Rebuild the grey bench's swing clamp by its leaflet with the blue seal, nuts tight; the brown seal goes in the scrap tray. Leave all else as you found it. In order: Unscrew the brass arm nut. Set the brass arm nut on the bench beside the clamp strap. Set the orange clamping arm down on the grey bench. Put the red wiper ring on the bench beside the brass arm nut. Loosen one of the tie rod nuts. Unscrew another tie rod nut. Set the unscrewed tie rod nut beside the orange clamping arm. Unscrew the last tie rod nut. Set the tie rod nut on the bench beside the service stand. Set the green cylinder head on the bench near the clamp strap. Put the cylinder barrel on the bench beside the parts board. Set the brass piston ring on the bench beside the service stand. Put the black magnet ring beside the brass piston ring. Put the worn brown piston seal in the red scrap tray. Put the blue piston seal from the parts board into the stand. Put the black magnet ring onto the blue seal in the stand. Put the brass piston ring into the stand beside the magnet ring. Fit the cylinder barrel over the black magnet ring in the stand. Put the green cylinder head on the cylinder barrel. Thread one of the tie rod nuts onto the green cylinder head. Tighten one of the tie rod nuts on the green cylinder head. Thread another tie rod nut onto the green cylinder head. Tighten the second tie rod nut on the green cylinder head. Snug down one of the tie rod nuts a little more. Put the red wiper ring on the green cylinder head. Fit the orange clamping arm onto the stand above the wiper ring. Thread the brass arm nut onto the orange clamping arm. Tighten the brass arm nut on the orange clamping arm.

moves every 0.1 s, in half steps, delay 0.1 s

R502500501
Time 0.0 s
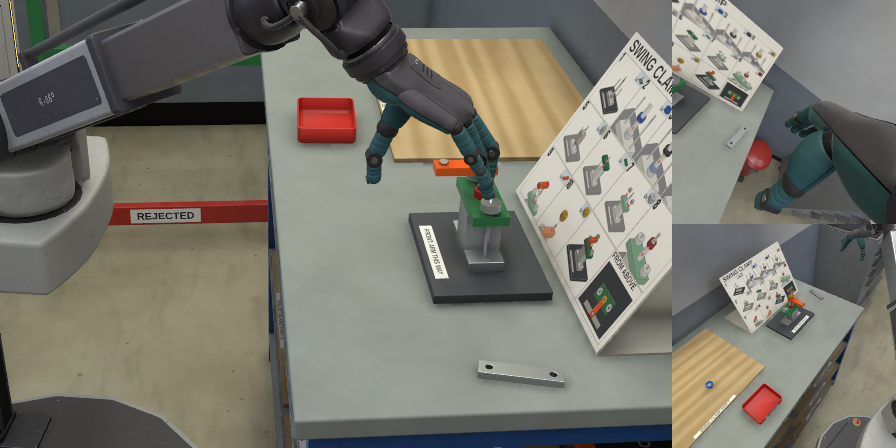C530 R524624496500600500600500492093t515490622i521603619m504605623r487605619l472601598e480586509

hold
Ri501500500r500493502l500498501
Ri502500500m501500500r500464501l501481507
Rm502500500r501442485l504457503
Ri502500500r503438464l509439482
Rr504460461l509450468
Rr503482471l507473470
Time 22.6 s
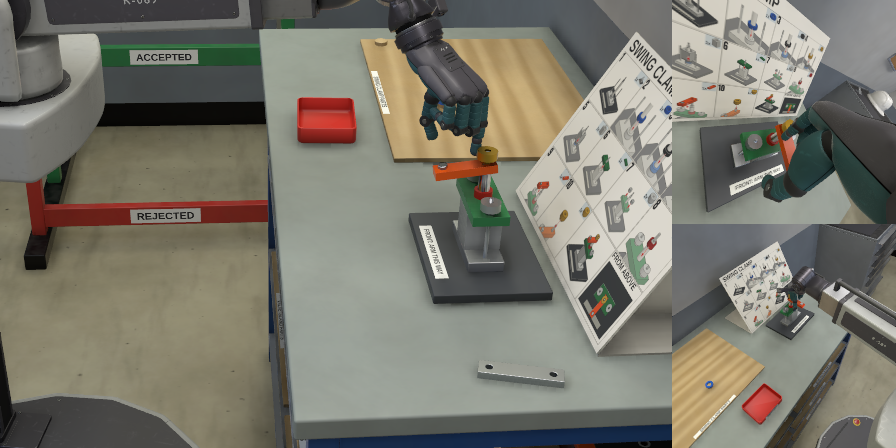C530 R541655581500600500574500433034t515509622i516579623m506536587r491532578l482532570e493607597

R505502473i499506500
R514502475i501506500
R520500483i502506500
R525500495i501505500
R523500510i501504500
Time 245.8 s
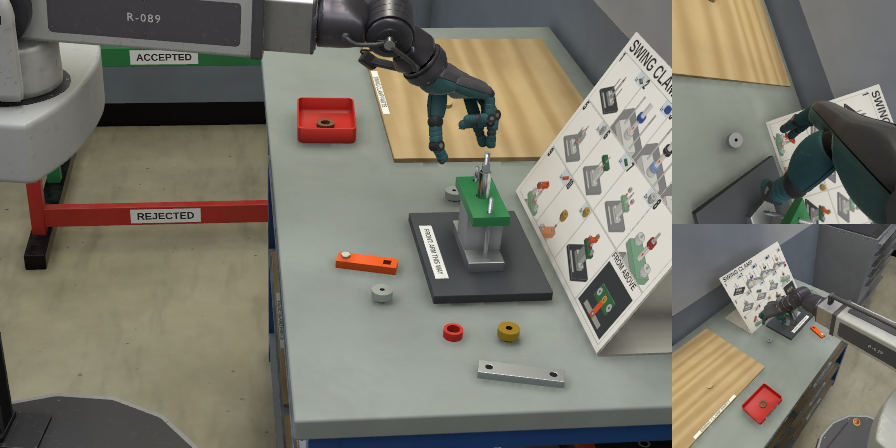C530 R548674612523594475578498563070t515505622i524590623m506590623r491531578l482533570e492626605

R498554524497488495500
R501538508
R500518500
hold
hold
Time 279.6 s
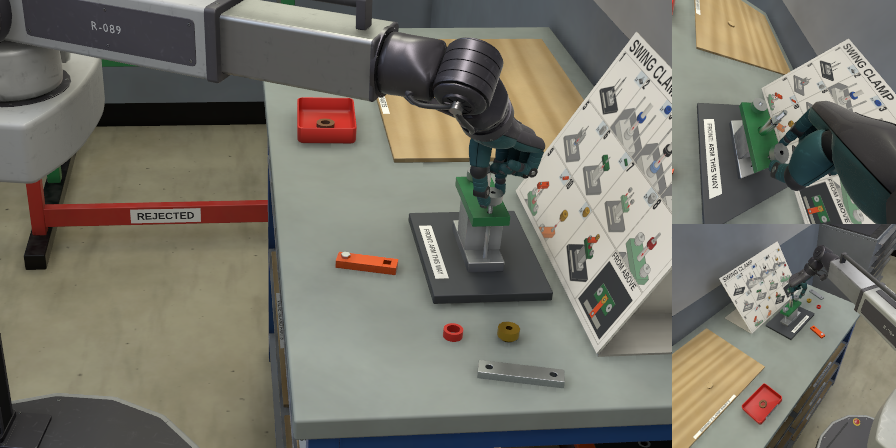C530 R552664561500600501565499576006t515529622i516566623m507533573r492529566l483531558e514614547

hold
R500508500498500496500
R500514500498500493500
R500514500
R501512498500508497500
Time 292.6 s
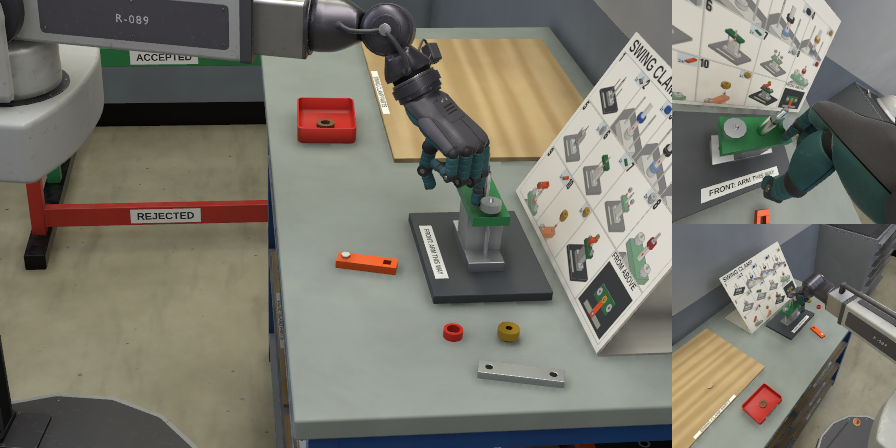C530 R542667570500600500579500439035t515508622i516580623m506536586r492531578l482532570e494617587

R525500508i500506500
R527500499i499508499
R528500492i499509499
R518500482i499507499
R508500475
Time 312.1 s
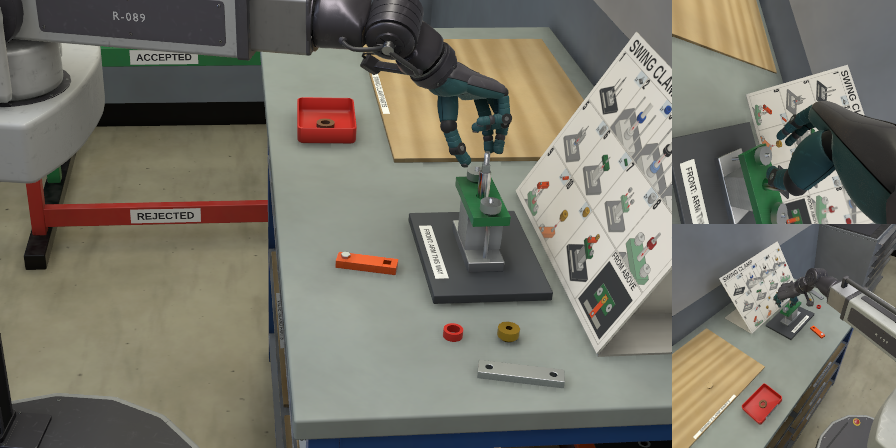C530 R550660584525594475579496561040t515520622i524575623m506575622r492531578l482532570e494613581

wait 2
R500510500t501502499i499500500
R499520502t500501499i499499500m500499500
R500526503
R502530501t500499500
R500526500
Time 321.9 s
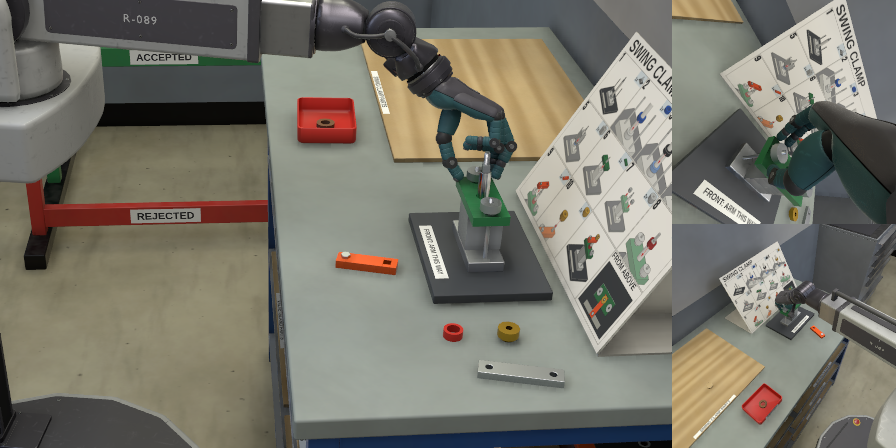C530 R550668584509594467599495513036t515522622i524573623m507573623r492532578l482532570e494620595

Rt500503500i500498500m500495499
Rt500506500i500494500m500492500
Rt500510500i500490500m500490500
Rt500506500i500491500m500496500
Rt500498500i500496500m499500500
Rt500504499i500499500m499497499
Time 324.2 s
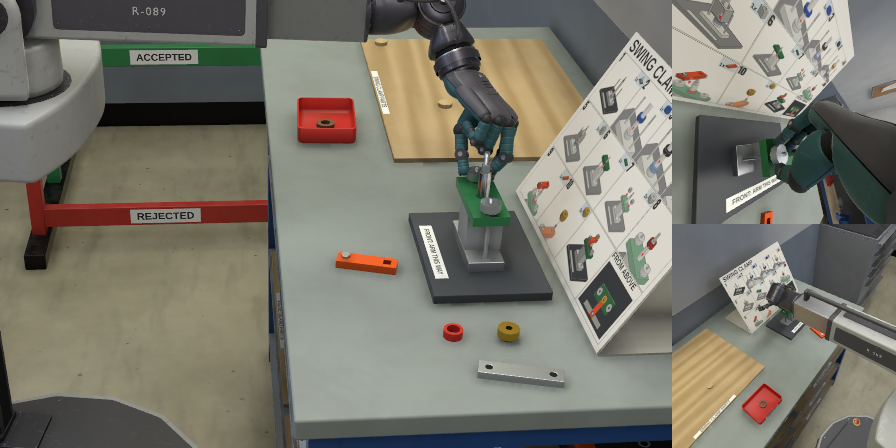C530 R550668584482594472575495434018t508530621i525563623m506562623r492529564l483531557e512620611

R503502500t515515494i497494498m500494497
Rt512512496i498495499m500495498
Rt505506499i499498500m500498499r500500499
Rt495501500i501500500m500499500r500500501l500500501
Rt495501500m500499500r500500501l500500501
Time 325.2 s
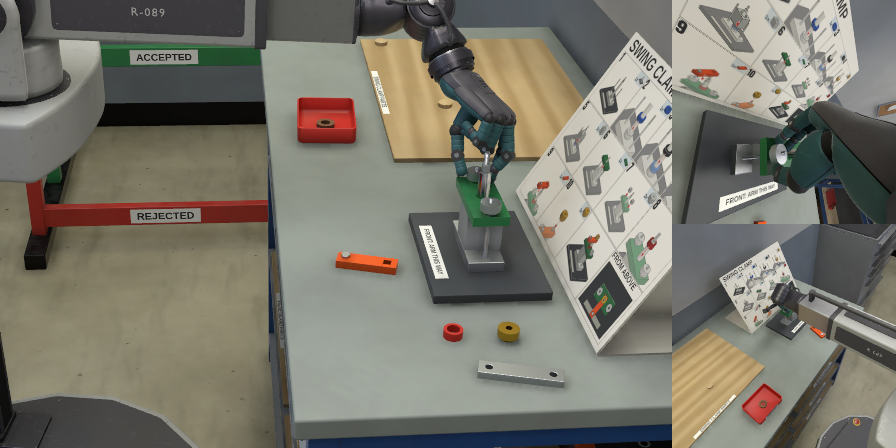C530 R550668584492594466594496467025t509526621i524566623m506566623r492528564l483531556e500619604

R496502499500420497500t504495500i499511499m500508500r499501505l500500506
R500498497501460496500t505498501i499505500m500504500r499503507l500501509
Ri499499500r500502507l499501507
R501500498t502501500i500496500r500501507l500501505
Rt501501500i500497500
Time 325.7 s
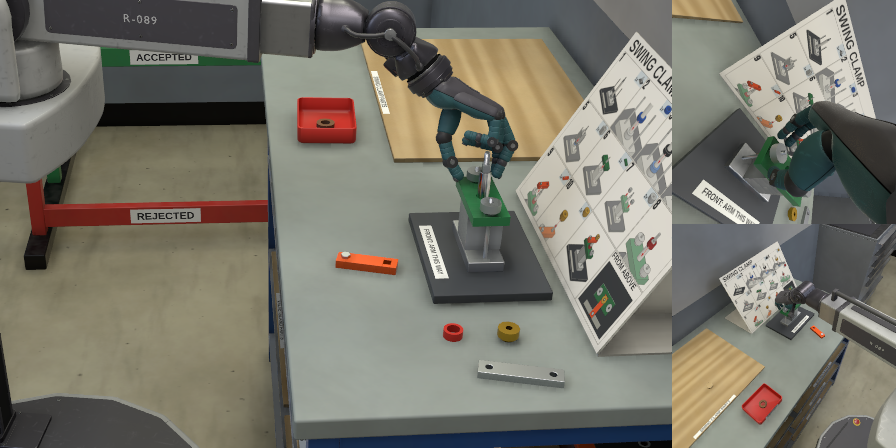C530 R550667584509594466599495513039t514521622i524575623m506574623r492531575l482531566e494620595

Rt501504500i500499500m500498500r500500502l500501504
Rt501507500i500497500m500494500
Rt500510500i500493500m500491500
Rt500499500i500490500
Ri500491500
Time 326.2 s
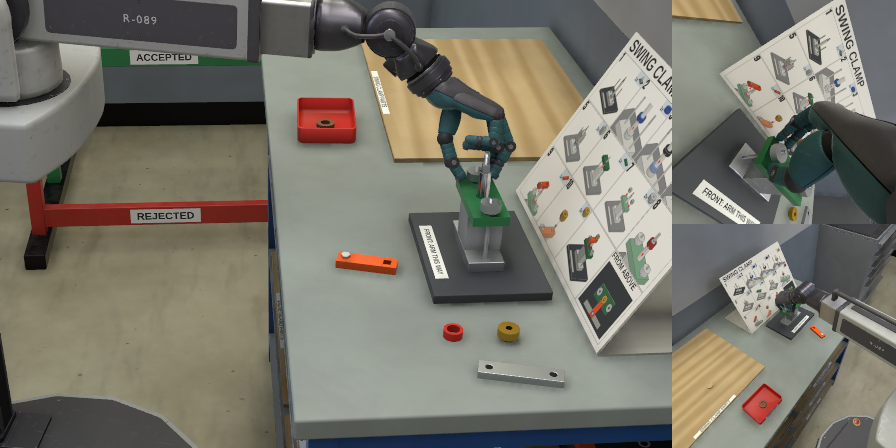C530 R550667584509594466599495513025t515528622i524569623m506567623r492531578l482532570e493620595

Ri500497500m500501500
Rt501508498m500497499
R501502498t502523493i499492497m500490496r500499497l501500498
R503502500502514501500t504534486i498485495m499483493r500499496l501499496
R504502498502544501500t503530487r500499496l502499496
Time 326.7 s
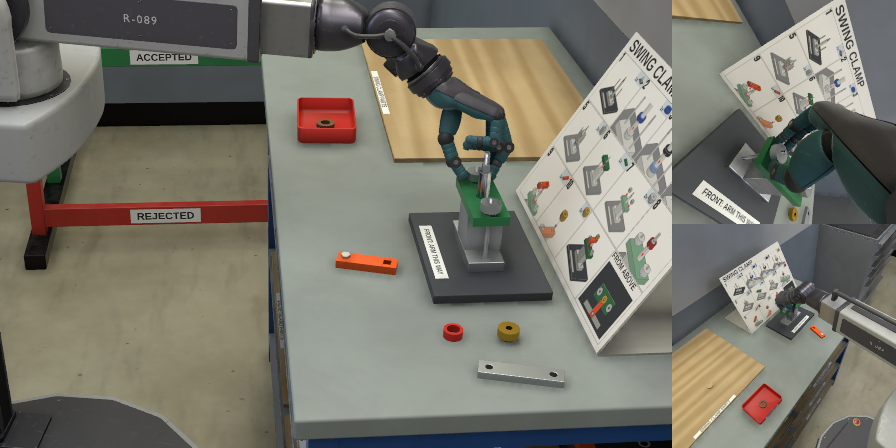C530 R550668584509594466599495513022t515528621i524565623m506565623r492531578l482532570e494620595

R507502498500566500500t504532485i497484495m499483492r500499496l502499496
R507502498499574502500t506533484i497484495m500483492r500499496l502500496
R507502495499576502500t509533484r500499496l501499496
R505502494497578500500t512533484i497487496r500499496l501499496
R502500491497562500500t515534484r500499496l500500497
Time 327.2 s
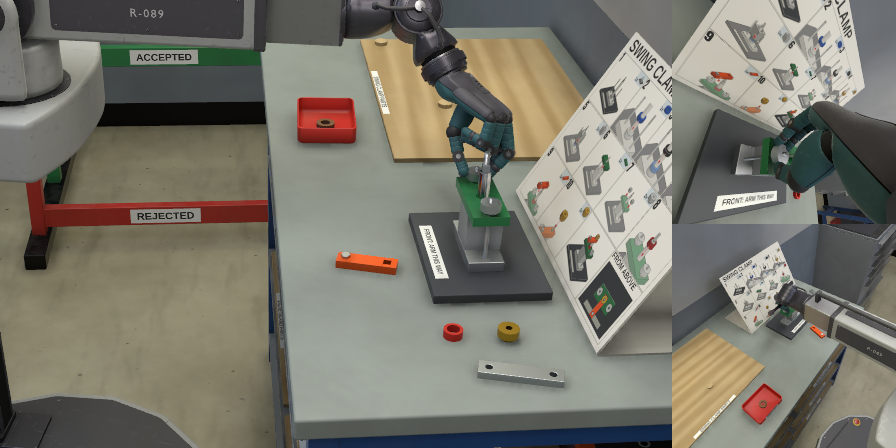C530 R551668585490594468590495457017t507530621i525560622m507564622r492529572l484531563e505620608

R501500496499532502500t517531485i497490497m497484493r500499496
Rt518529486i497491497m497486493r500499496l500500498
Rt518527488m498488495r500500496l500500498
R501500498t518525489i497491497m500490496
Rt511514496i499494499m500495498r500500499
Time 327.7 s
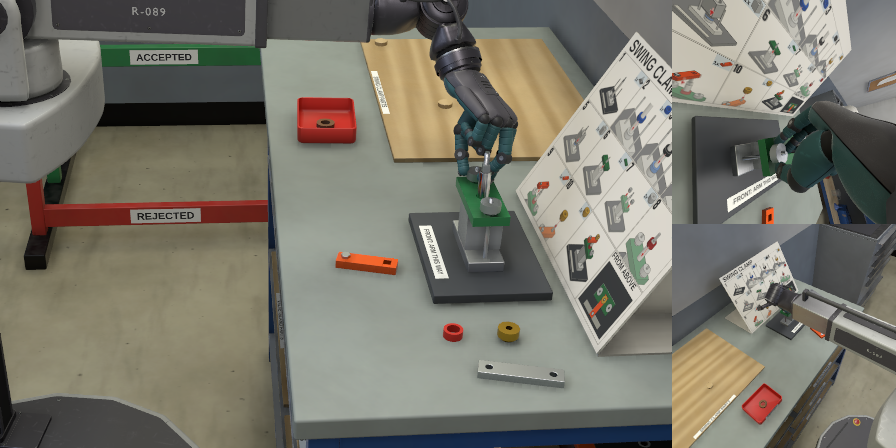C530 R550668584481594471574494433017t507531621i524563622m505562622r492528567l483530558e512620612

Rt500501500i500499500m500499500r500500502l500500501
Rt499500500i500499500m500501500
Rt499500500i500500499
R500502500502480501500t501500500i500501500m500501500
R497502500502434501500t501499500i500501500m500501500
R493500502502402501500t501496499i500504500m500504499
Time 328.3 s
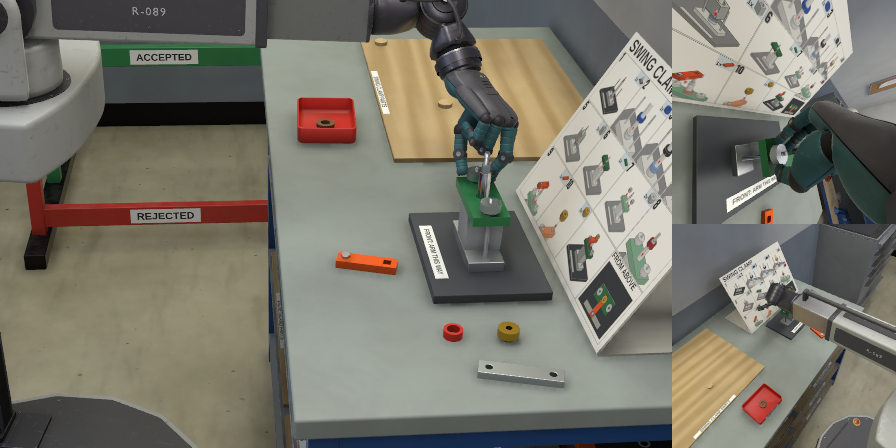C530 R551668584484594469583496444021t506528621i524564622m506564622r492528568l483530558e506620608

R492502501500396500500t505491500i500511501m500510500r500501504l500501506
R494502498500408497500t506493500i500513500m500510500r499502507l500501508
R498500496500446497500t506497501i499513500m501506501r499502506l500500505
Rt504500501i499503500m501501501r499502505l499501507
Ri500497500m500498500
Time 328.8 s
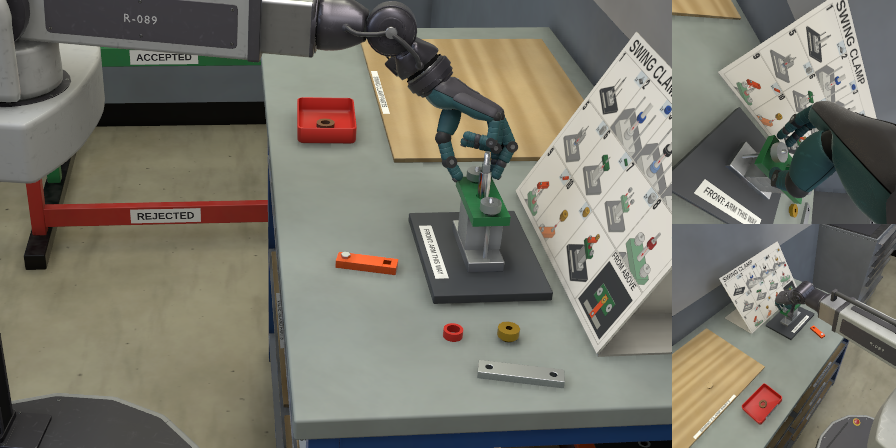C530 R550668584509594466599495513041t512521621i524578623m506575622r492530574l483531565e494620595

Rt502501500i500495500r500501503l499502504
Rt501503500i500499500m500498500l500501503
Rt501507500i500498500m500495500
Rt501510500i500495500m500492500
Rt500506500i500491500m500493500
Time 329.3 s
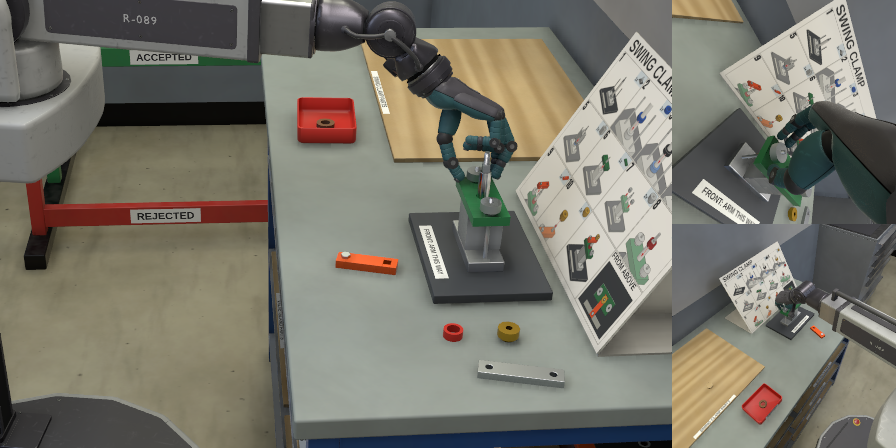C530 R550668584509594466599495513033t515524622i524575623m506570623r491531579l482532570e494620595

Rt500499499i500489500
Rt500503499i500497501m500499500r500500499
Rt501510497i500501500m500497499r500499497l501500499
Rt501512497i499502499m500496498r500499496l501499497
Rt501514497i499497499m500493498r500499496l501499496
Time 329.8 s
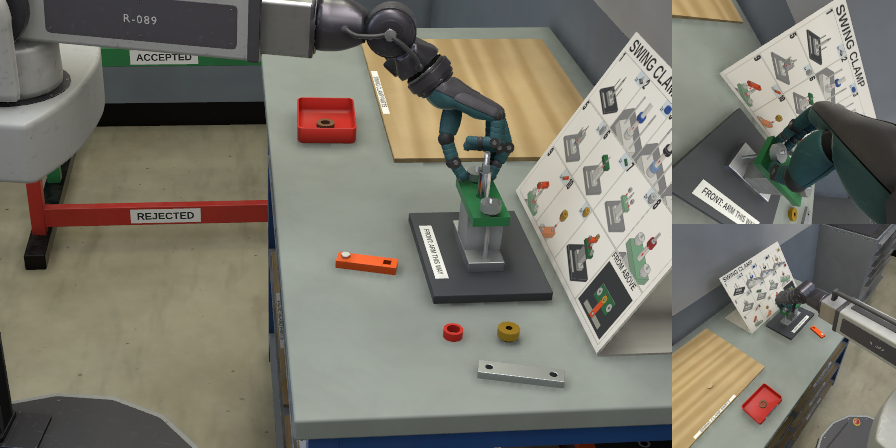C530 R550668584509594466599495513023t515528622i524568624m506566623r491531578l482532570e494620595

R503502500t501514496i499495498m500491497r500499496l501499496
R504502501502506501500t501515496r500499496l501499496
R504502501502534501500t502516495m500491497r500499496l501500497
R507502501500562500500t503517494i500496499m500490496r500499496l501500498
R508502499500574500500t504518494i500495499m499489496r500499496l501501498
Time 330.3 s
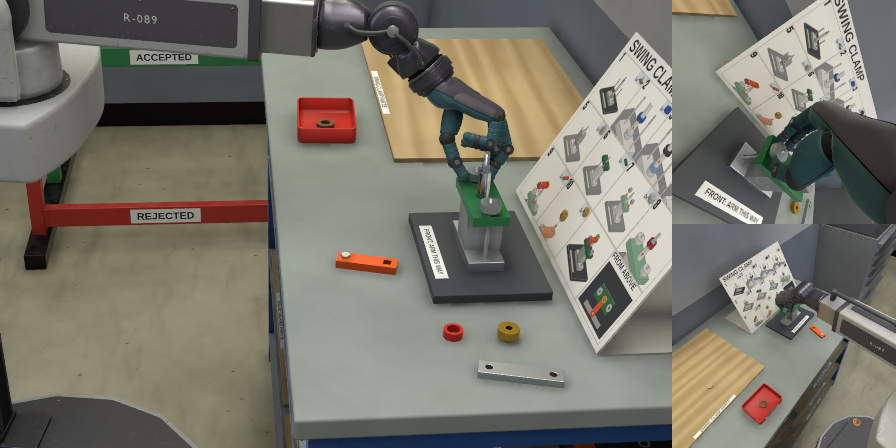C530 R550668584503594466600496496021t513530622i523566622m506565623r492530572l483530564e497620601

R507500498498578499500t506519493r500500497
R507500498497578500500t508521493i499495499m499489496r500500497
R508500499499570502500t509521492i499494499
R507500501499542502500t511522491i498493498m500491496r500500498
Rt513523490i498492498m500491496r500500497
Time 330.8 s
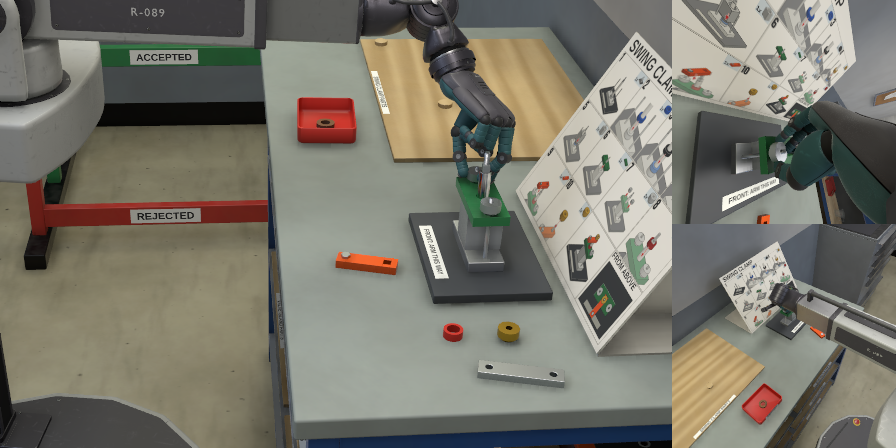C530 R550668583482594471578495437017t509531621i524565622m506561622r492529570l483531561e510620610

Rt514525489
hold
Rt510518493i499494499m499493497l501500500
Rt503505499i500498500m500498500r500500499l500500501
Rt500499500i500501500m500501500r500500501l500500501
Rl500500501
R506498502t501499500i500501500
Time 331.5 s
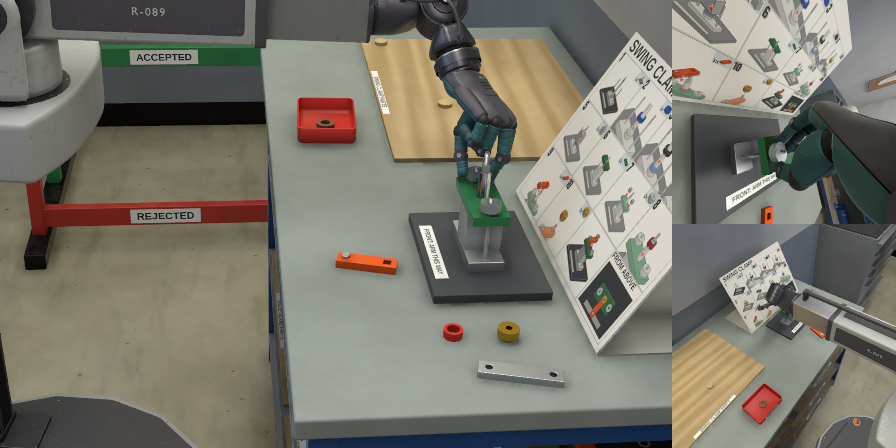C530 R550668583481594471574495433018t507531621i523566622m506562622r492529569l483531561e512620612

R504488501i500501500m500500499r500500499
R503474500t502498499i500503500m500502499r500500499
R501460498t504492499i500509500m500509499r500500502l500500502
R501446498t505490500i500511501m500511501r499500504l500500505
R501428498t505493501r499500505l500500505
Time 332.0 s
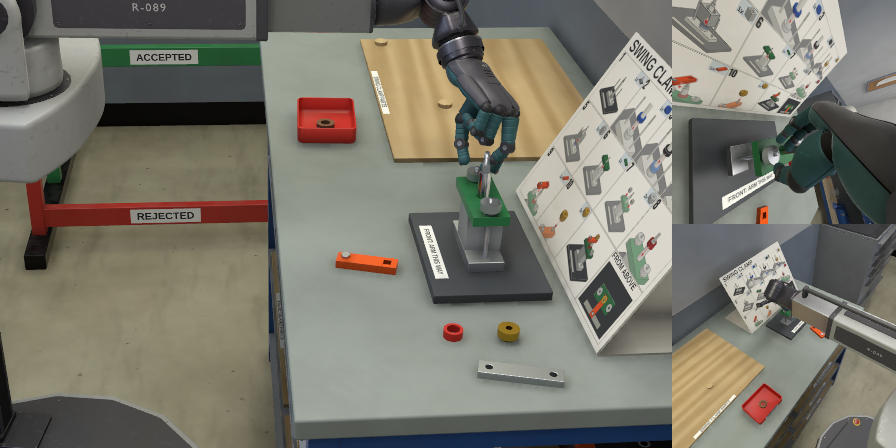C530 R551661584480594471574495433031t510525621i523572622m506569622r492529571l483531562e513612612

R501412496t504497501i501504500r499501503l500500505
R505406485501496498500i501500500r500501503l500500504
R509414474504492498500r500501502l500501502
R517442456505486497500i500498500r500501502l500501502
R524474439507480495500i500498500l500501502
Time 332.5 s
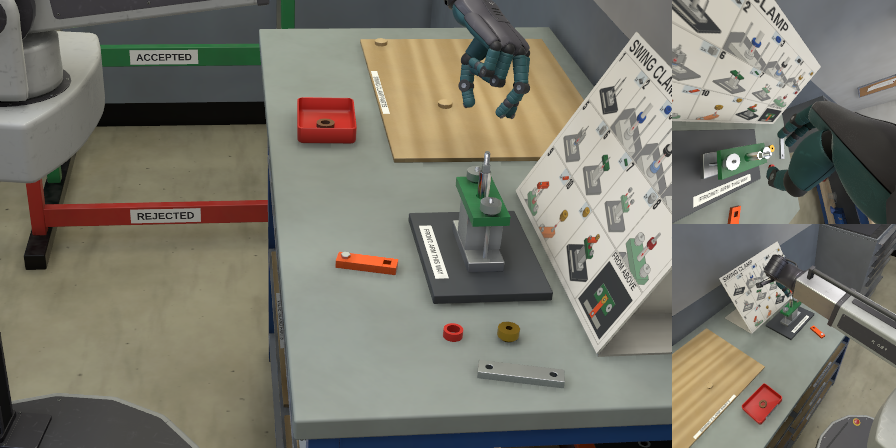C530 R552638580483595473577496437041t514520622i524578623m506574623r491531577l482531568e513593605

R530508423510476495500i500497500l500501502
R530534413510472495500i500498500l500501502
R523550412511470493500
R512556413512468495500
R496558412514468496500
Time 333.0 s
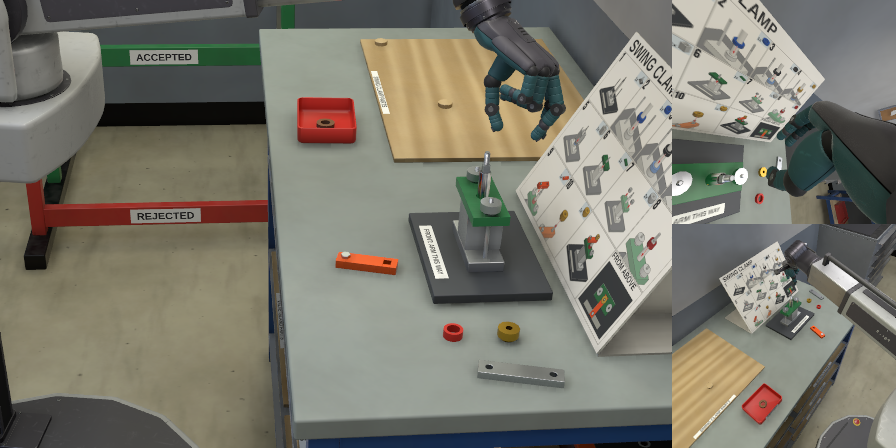C530 R559642561492597478589497455040t514520622i524575623m506575623r491531578l482532570e512597584

R479560414515468495500
R463560421514468496500
R450558426513468498500
R442554432514470499500
R437556438513472500500
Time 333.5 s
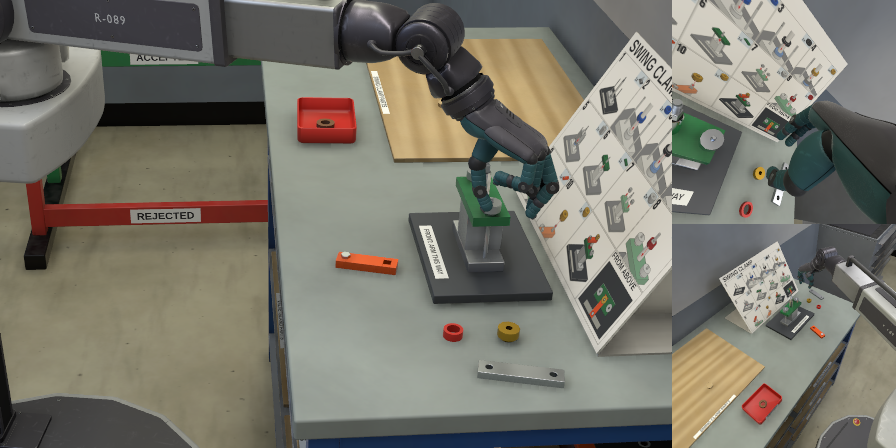C530 R553658539500599489599499485040t514520622i524575623m506575623r491531578l482532570e502609554

R442566445511476502500
R453572454509480502500
R468578467506484502500
R482576482504492501500
R492556493
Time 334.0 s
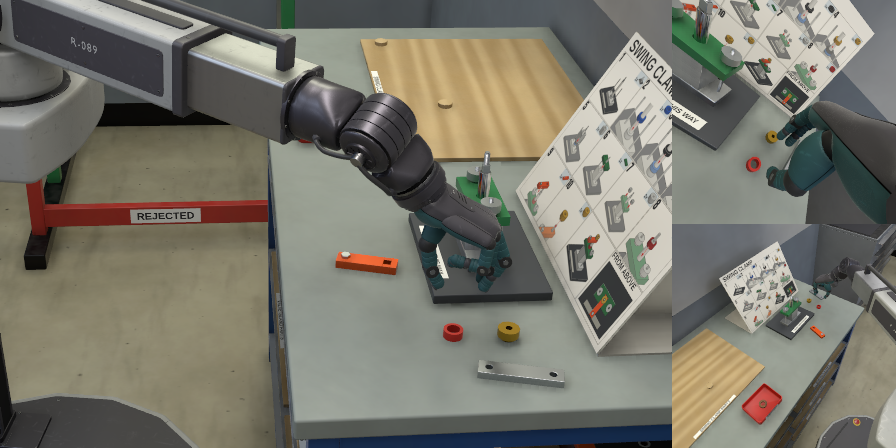C530 R539677525500600499600500506040t514520622i524575623m506575623r491531578l482532570e490625534

R498532499
R501514498
R500506500499498502500
hold
R502500501500500500500
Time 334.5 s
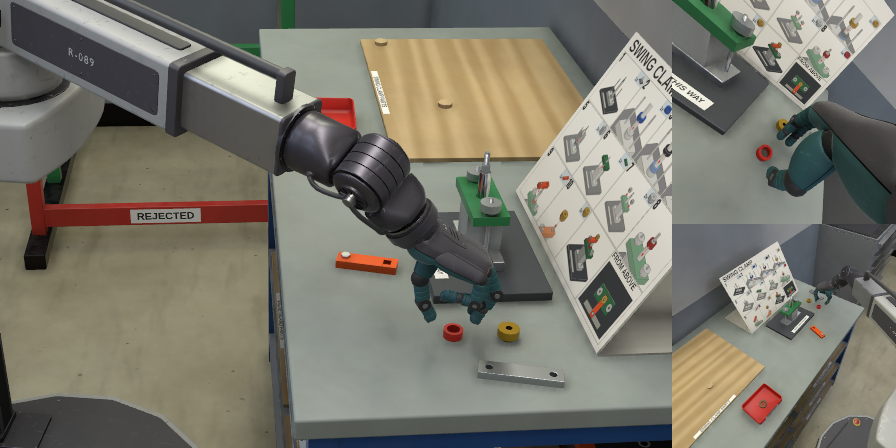C530 R537686524500600500600500508040t514520622i524575623m506575623r491531578l482532570e490632532

R503500503t501502500i500498500m500499500
R508504509t501506499i500497500m500498500
R511510515t502516496i499492499m500493498r500499496l501500498
R507526511t500503500i500498500m500499500r500500499l500500501
R503536505t499496501i500502500r500500501
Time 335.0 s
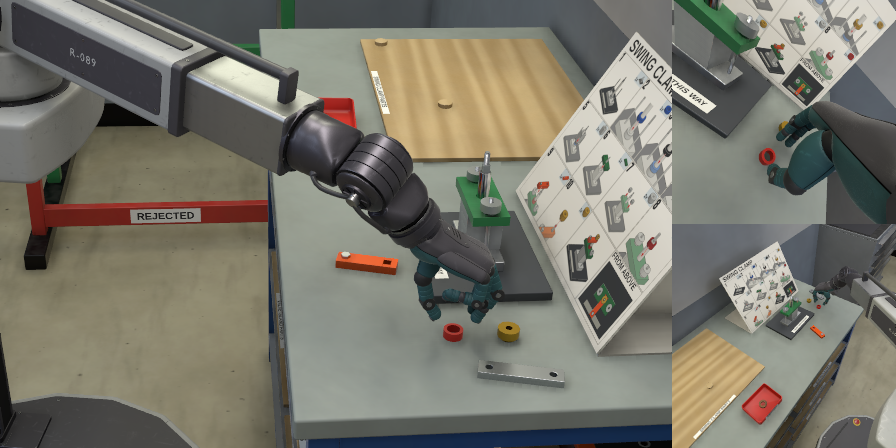C530 R539687527500600500600500508026t516529620i523570623m506571622r491531577l482532569e491635534

R503532500t499492502m500503501r500500501
R501522498i500502500
R500510500
hold
hold
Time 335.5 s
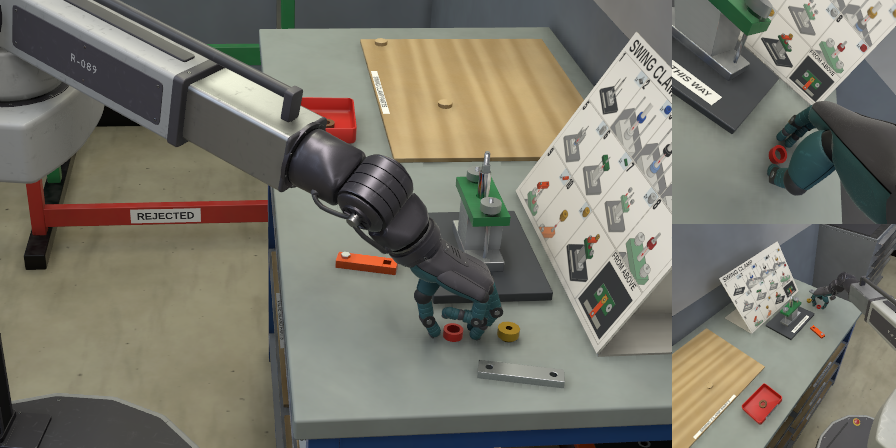C530 R539693527500600500600500508035t515523622i524573623m506573623r491531578l481532570e491639534

Ri500501500
Rt501503500i500498500m500497500
Rt500507500i500494500m500493500
R503502500t500510500i500490500m500490500
R503502500t500511500i500489499m500489500
Rt501502500i500499500m500499500
Rt501506498i499500500m500498499r500500498l501500499
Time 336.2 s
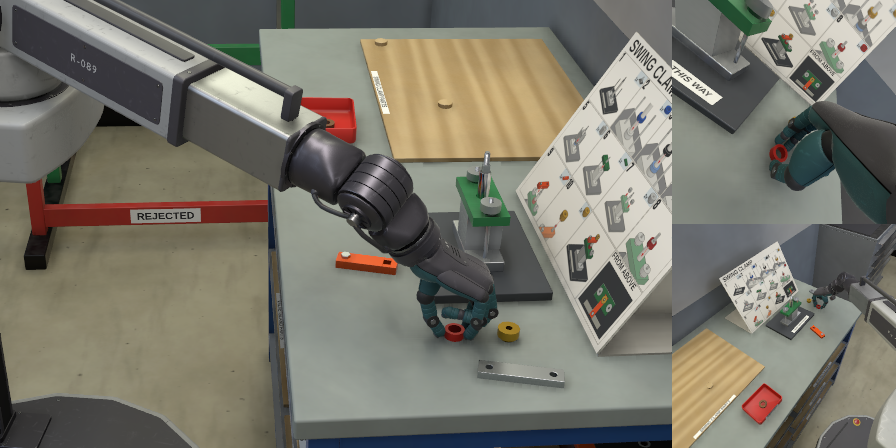C530 R539693527500600500600500508020t515529622i524564623m506564623r491531578l481532570e491639534

Rt502512495i499498499m500495497r500499496l502499496
Rt502514495i499495499m500493497
Rt501513496i499492499m500491497r500499496l502500496
Ri499492498r500499496l502500496
Rt500512496r500499496
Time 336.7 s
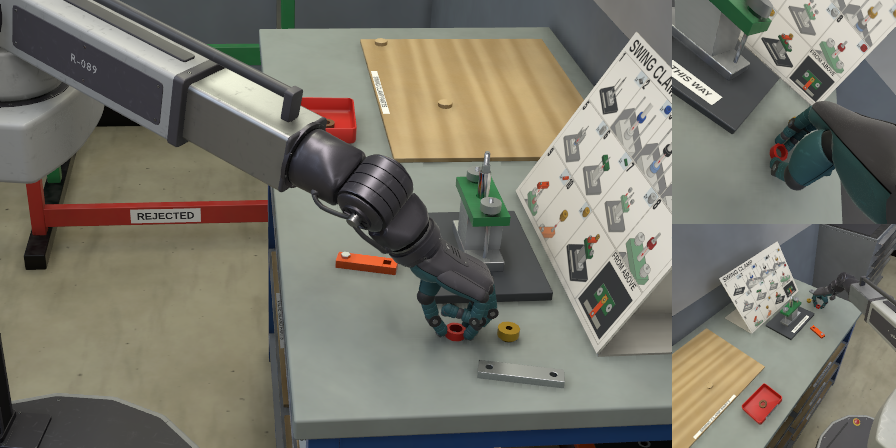C530 R539693527500600500600500508018t516532621i523565623m507564623r492530574l483531566e491639534

Rt500513496m499492497r500499496l501499496
Ri499494499r500499496l500499496
hold
R501496498r500499496l500500497
R501486498r500499496
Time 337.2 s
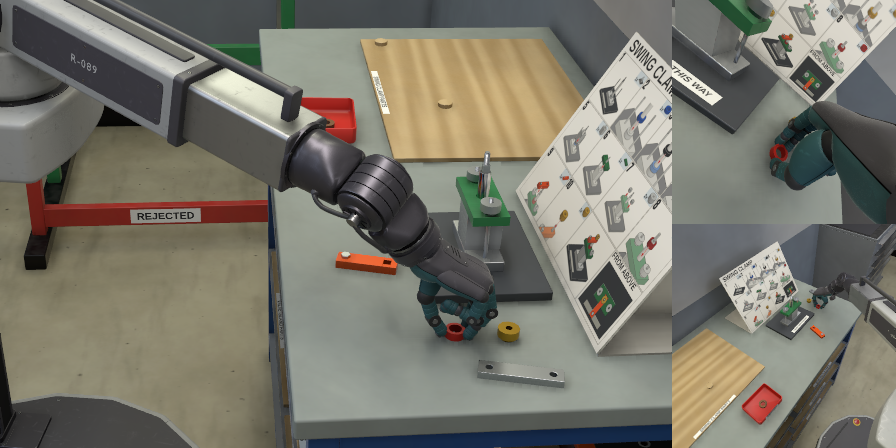C530 R539693527500600500600500508018t515531621i523564623m506564623r492529569l483530560e491638534

R502472501
R502458501r500500496l500501499
R502440507
R505422515
R509414526
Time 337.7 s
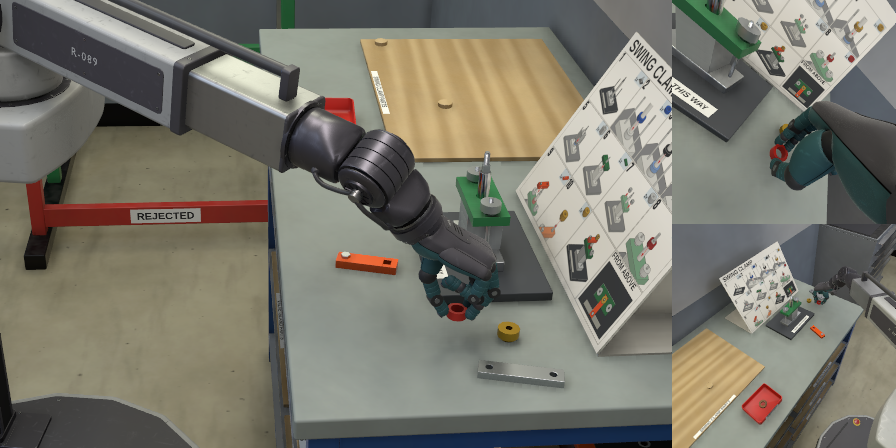C530 R539684528500600500600500508018t515531621i523564623m506564623r492528565l483531557e491630535

R513416540
R517424554
R519434564
R521444571
R523450578
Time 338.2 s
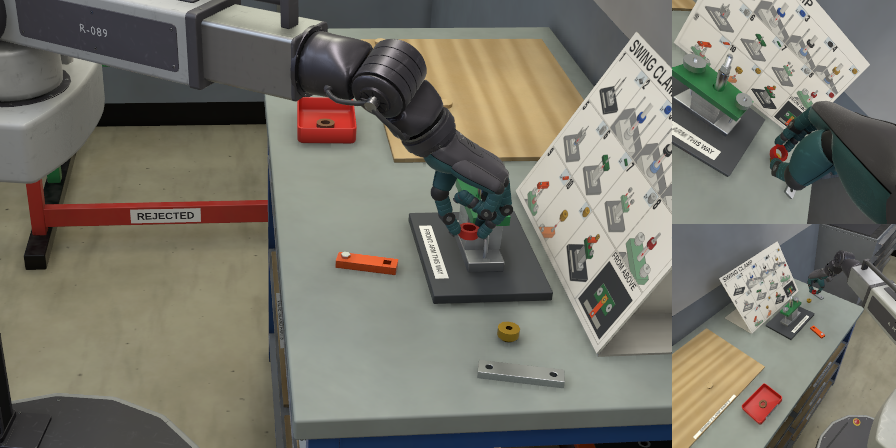C530 R542661540500600499600500508018t515531621i523564623m506564623r492528565l483531557e493612546

R525452582
R525454582
R523456578
R521460571
R519478558
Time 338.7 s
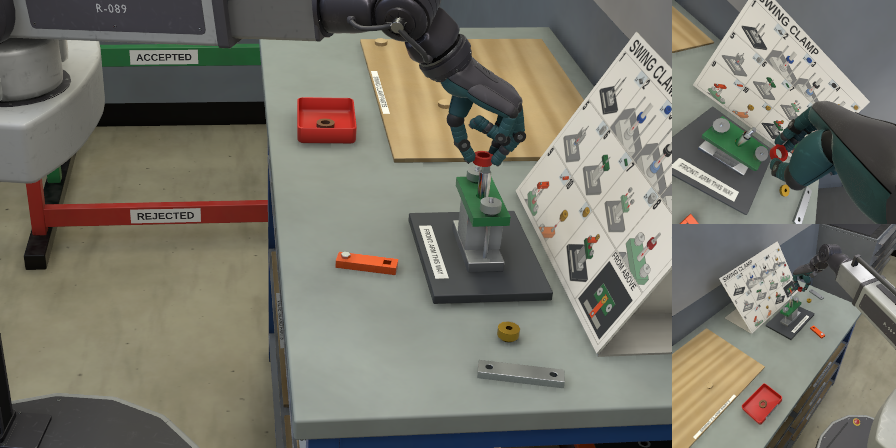C530 R548648562500600499600500508018t515531621i523564623m506564623r492528565l483531557e497601564

R515502541
R509518523
R503524508t500513496r500501498l501500500
R502518501501500498500
hold
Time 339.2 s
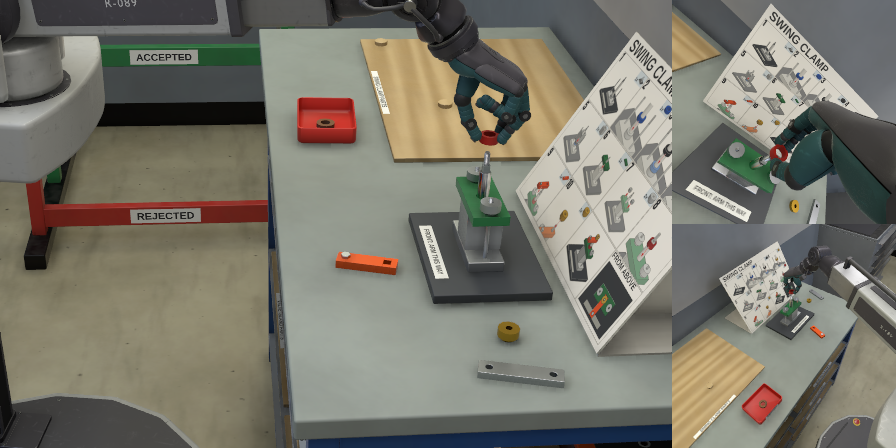C530 R551648573500600500600500508018t515531621i523564623m506564623r492528565l483531557e500601573

hold
R501502498
R501510498
R500520500
R500532500
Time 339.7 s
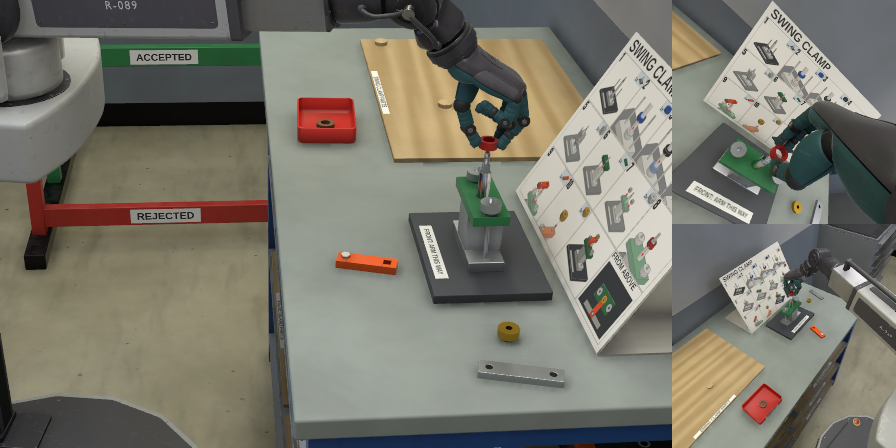C530 R551650573500600500600500508018t514531622i523564623m506564623r492529564l483531556e500603573

R501538498
R501532498
R501522498
R500516500
R502512501
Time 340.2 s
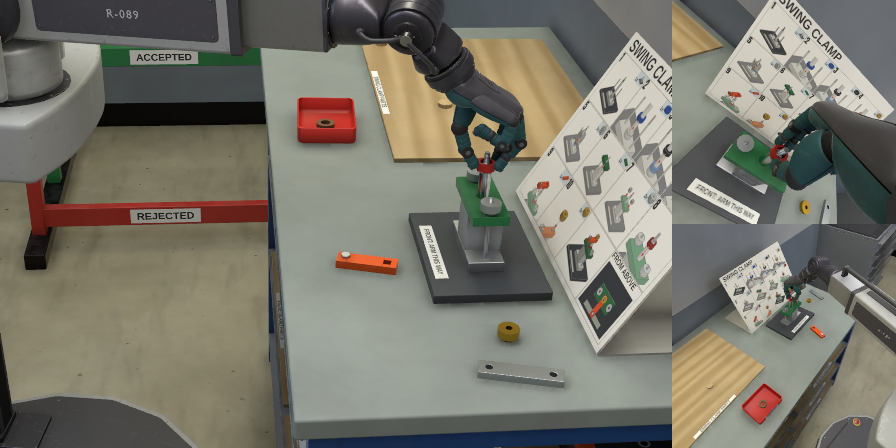C530 R551658573500600500600500508018t514531622i523564623m506564623r492529564l483531556e499609573

hold
hold
R501500498
hold
R501502498
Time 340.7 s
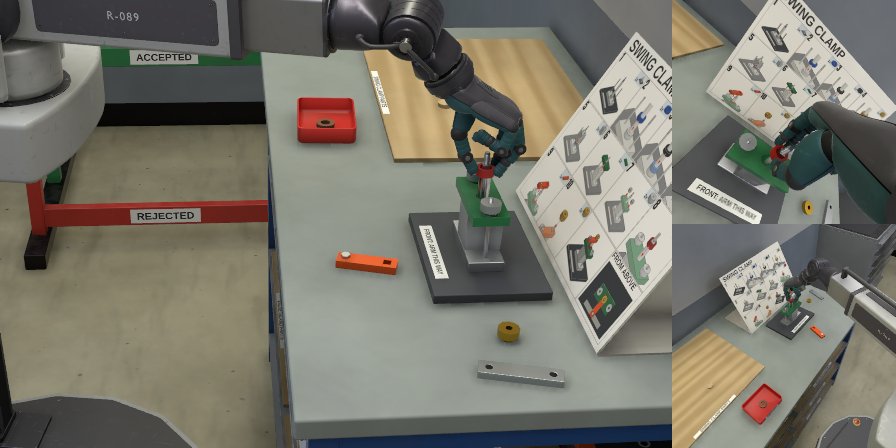C530 R551660573500600500600500508018t514531622i523564623m506564623r492529564l483531556e499611573

R501512498
R500522500
R500530500
R500532500
R501524498
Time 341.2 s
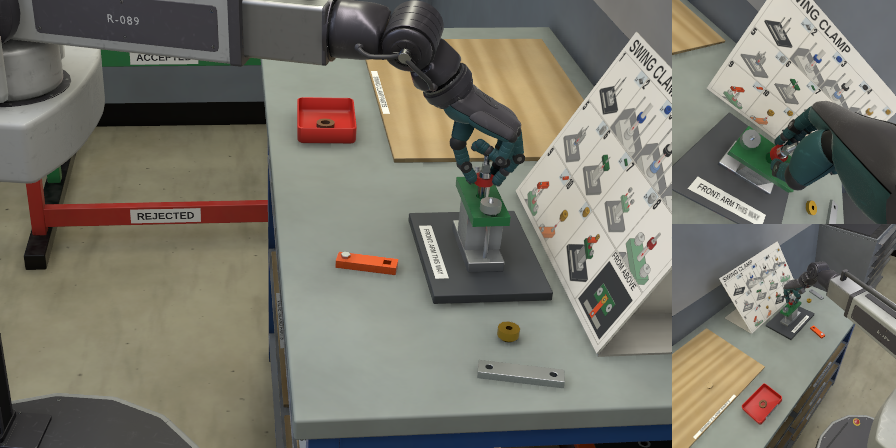C530 R551664573500600500600500508018t514531622i523564623m506564623r492529564l483531556e499614573

R501518498
hold
hold
hold
Rt501506498i500497499m500496498r500500499
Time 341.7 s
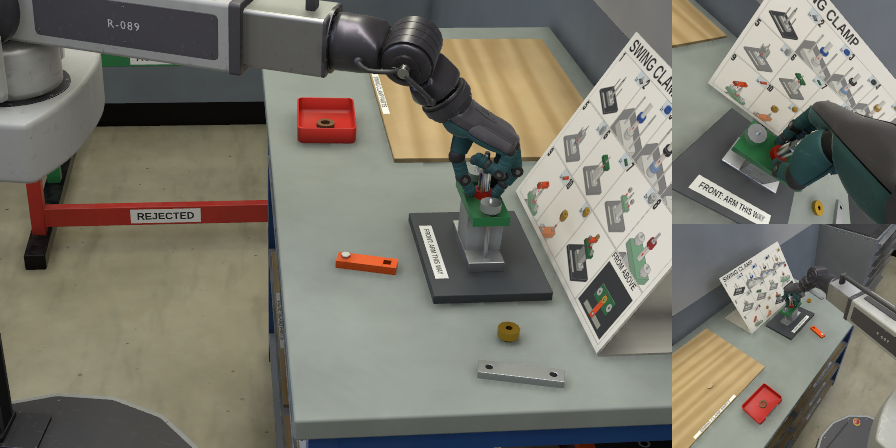C530 R551668573500600500600500508018t514531622i523564623m506564623r492529564l483531556e499617573

Rt500501500i500501500m500501500r500500499
Rt500499500r499500500
R500500500r499500500
R500490500t500499500i500501500m500501500r500500499
R501480498t500499500r500500499
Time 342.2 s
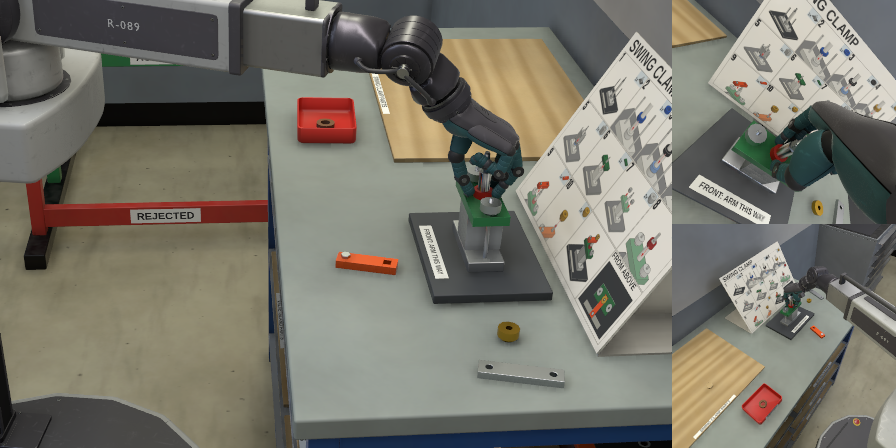C530 R551668573500600500600500508021t514530622i523565623m506566623r492529565l483531556e499617573

R501472498t500495500i500505500m500505500r500500501l500500501
R500466500t501493500i500507500m500507500r500500505l500500502
R501452498m500505500r499501509l499500507
R501438498l499501511
R501428498r499502508l499501508
